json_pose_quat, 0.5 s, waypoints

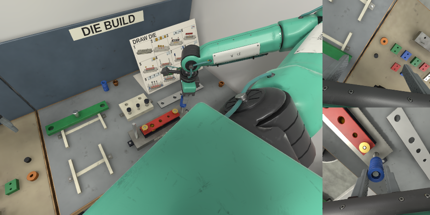R 346 -466 144, -1 0 -100, 72 -70 -1, 30. L 600 140 253, 0 0 -100, -15 99 0, 110. Base. Head -47 53. Camera 106 -56 686, 41 -44 -80, -73 -69 0
{"right": {"position": [0.346, -0.466, 0.144], "rotation": [0.002, -0.922, -0.388, 0.004], "gripper": 0.030}, "left": {"position": [0.600, 0.140, 0.253], "rotation": [0.000, 0.077, -0.997, -0.002], "gripper": 0.110}, "base": [0.000, 0.000, 0.000], "head": [-0.816, 0.921]}

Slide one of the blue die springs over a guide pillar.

{"right": {"position": [0.346, -0.466, 0.099], "rotation": [0.002, -0.922, -0.387, -0.004], "gripper": 0.020}, "left": {"position": [0.600, 0.141, 0.253]}, "base": [0.000, 0.000, 0.001], "head": [-0.813, 0.920]}
